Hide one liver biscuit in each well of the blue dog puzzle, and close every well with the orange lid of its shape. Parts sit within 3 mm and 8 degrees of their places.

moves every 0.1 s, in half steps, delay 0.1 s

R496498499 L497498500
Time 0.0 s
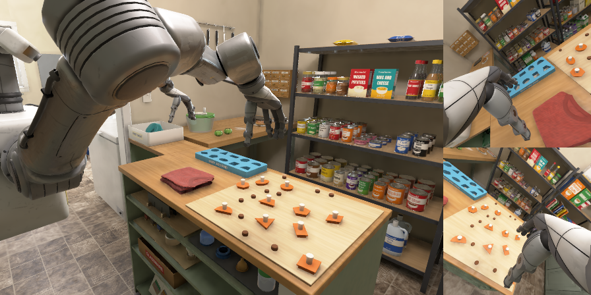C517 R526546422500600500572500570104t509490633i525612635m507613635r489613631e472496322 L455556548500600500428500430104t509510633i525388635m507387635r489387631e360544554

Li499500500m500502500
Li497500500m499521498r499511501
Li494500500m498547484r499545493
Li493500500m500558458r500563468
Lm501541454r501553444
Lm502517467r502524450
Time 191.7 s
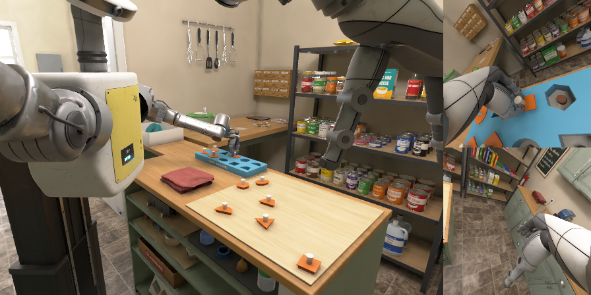C517 R541522311500600500600500499104t509490633i525612635m507613635r489613631e432472277 L518617609503600507452508413007t516464634i526439636m506443634r489453561e417551568

Lt496489496
Lt496489496
Lt498494498i499505498
L498498499t500499500i500501500
Lt500501500i500499500m500499500
L498496499
L498494499t500501500i499499500m500498500
Lt500501500m500498500
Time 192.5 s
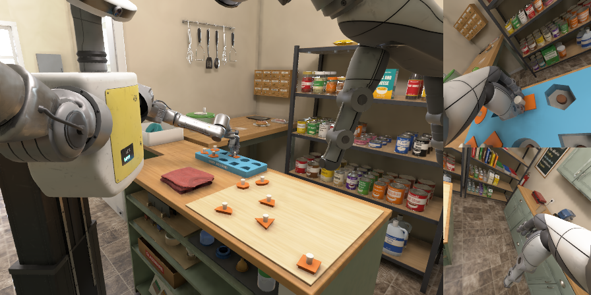C517 R541522311500600500600500499104t509490633i525612635m507613635r489613631e432472278 L518617609503600507452508413009t516465634i526437636m506443634r489453561e417551568

L498490499t499505500i500496500m500494500
L498484499t499507500i500490499m500486500r500502505
L498474499t498509500i500488499m500485501r500501506
L497466498t498509500i500489500m500487501r500501506
L502466491t499506500r500501505
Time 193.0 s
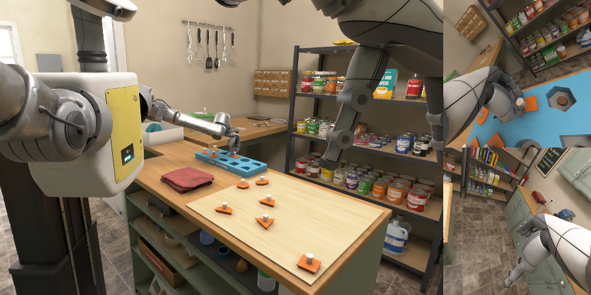C517 R541522311500600500600500499104t509490633i525612635m507613635r489613631e432472277 L518614609503600507452508413027t515472634i526428635m506429634r489455565e417549568

L512476474500502500500t500502500r500502504
L523488450500504500500t500499500r500501503
L536492427500506500500e527506501
L544490410499506502500r500500501e537510501
L548490398499508502500e544518498
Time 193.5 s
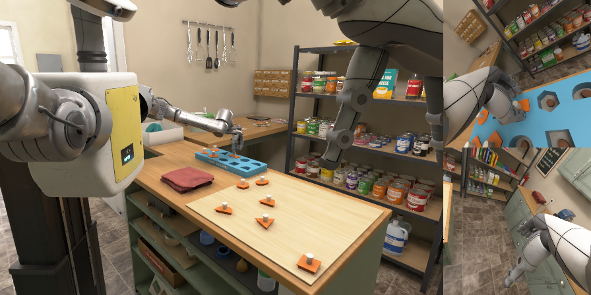C517 R541522311500600500600500499104t509490633i525612635m507613635r489613631e432471277 L523609599503600507450508414038t514476634i526422636m506423635r489456570e419548569

L549494394500510500500e545522497
L547494393500512500500e550526493
L546496391497514500500e553532490
L544496390497516500500e553536487
L541498390497518500500e554536486
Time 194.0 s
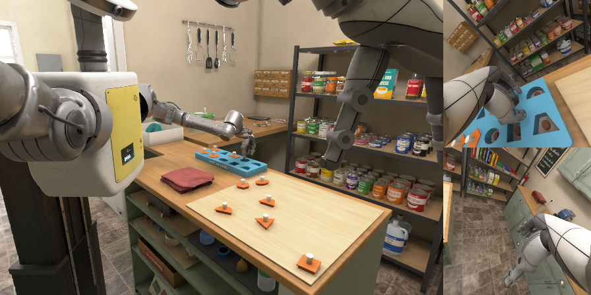C517 R541522311500600500600500499104t509490633i525612635m507613635r489613631e432471277 L535608572503600507442508419038t514476634i526422636m506423635r489457571e431554567

L540498389497520500500e555534484
L538498388497522500500e555534481
L535498388497524500500e558534477
L534498387497528500500e557532475
L531498388497530500500e555530474
